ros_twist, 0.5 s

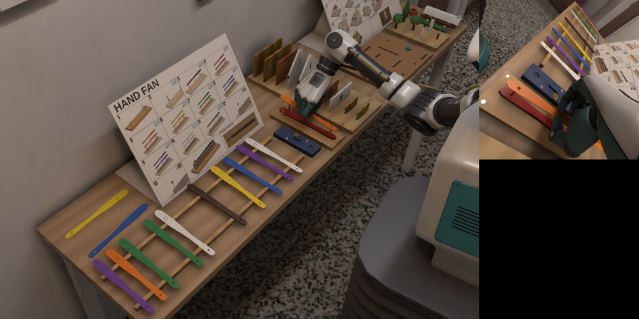R 497 -366 834, 12 2 -99, 11 99 4, 2, tips 18 34 106, 18 58 108, 7 43 70, -10 40 63, -22 39 57. Base. Camera 26 744 1866, 38 -59 -72, -84 -54 0

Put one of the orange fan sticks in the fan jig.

twist: {linear: {x: 0.000, y: 0.000, z: -0.009}, angular: {x: 0.01, y: 0.05, z: 0.00}}
gripper: {position: 0.000}
thumb: {thumb_x: 0.000, thumb_y: 0.000, thumb_z: 0.000}
index: {index_x: 0.000, index_y: 0.000, index_z: 0.000}
middle: {middle_x: 0.000, middle_y: 0.000, middle_z: 0.000}
ring: {ring_x: 0.000, ring_y: 0.000, ring_z: 0.000}
little: {little_x: 0.000, little_y: 0.000, little_z: 0.000}
cmd_vel: {linear: {x: 0.000, y: 0.000}, angular: {z: 0.000}}
